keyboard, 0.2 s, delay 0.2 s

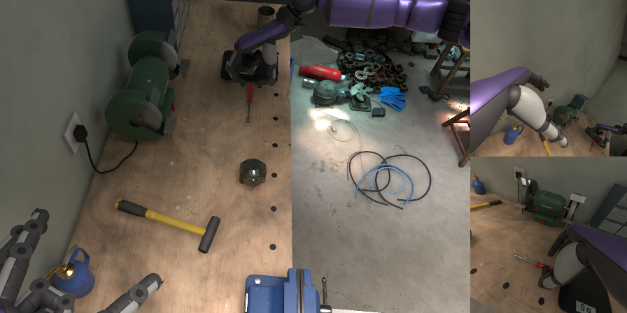R 87 925 973, -4 93 -38, -100 -1 8, 19, tips 29 50 196, 29 114 197, 11 76 130, -17 71 116, -38 68 104. L -205 564 205, 26 35 90, 89 27 -36, 168, tips 26 19 216, 41 -182 218, 11 -183 219, -17 -70 116, -37 -69 104. Camera 981, 3 81 58, 100 -3 0

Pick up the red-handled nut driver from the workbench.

R> a1 f17 s4 i1 L> x28 thumb 0 -7 -1 index 0 5 0 middle 0 6 0
